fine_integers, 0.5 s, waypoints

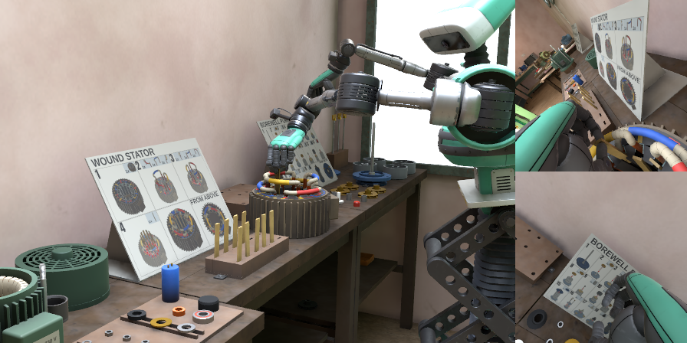R 501 -473 1064, -12 3 -99, 96 -26 -12, 12, tips 18 28 107, 17 67 107, 7 43 74, -10 40 65, -22 39 59. L 566 8 917, 5 10 -99, -41 -91 -11, 0, tips 18 -37 106, 19 -52 108, 7 -45 65, -10 -43 57, -22 -41 52. Base. Camera 260 1711 1250, 21 -96 -18, -98 -21 1
50112,-47311,106433,-24181,-18444,1174,1188,1757,2806,10664,1732,6674,10729,663,4315,7372,-957,4018,6548,-2153,3919,5918,56587,783,91661,-29624,6326,-378,0,1781,-3734,10620,1895,-5240,10847,677,-4503,6467,-996,-4263,5733,-2174,-4140,5178,0,0,0

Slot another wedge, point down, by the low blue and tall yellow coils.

50119,-47259,106405,-24223,-18451,1277,1294,1710,2771,10669,1720,6663,10730,664,4323,7363,-958,4020,6532,-2132,3921,5886,56631,739,90907,-29544,6323,-350,42,1789,-3627,10622,1893,-5438,10843,676,-4506,6461,-1005,-4283,5731,-2139,-4143,5166,-1,-17,10
